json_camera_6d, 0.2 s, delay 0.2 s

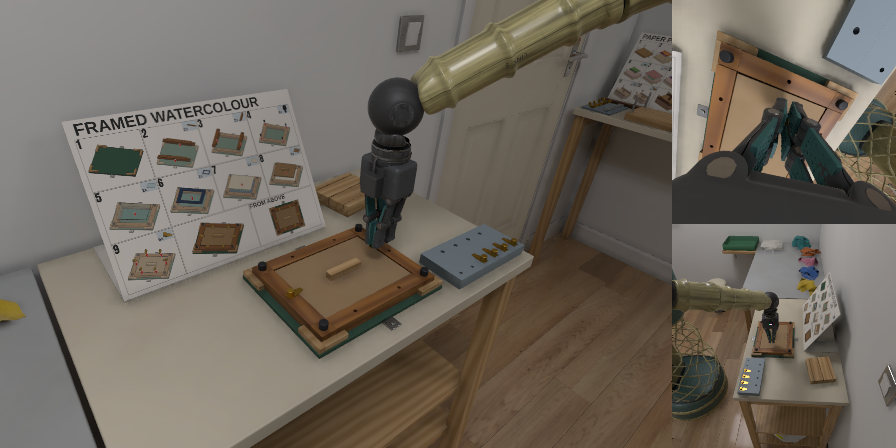R 80 17 802, -5 85 52, 70 41 -59, 6. Camera 1316, 5 -85 -52
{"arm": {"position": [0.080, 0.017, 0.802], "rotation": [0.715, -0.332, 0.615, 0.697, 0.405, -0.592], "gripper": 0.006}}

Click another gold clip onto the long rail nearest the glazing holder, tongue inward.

{"arm": {"position": [0.001, 0.013, 0.801], "rotation": [0.063, -0.521, 0.851, 0.996, 0.081, -0.024], "gripper": 0.006}}
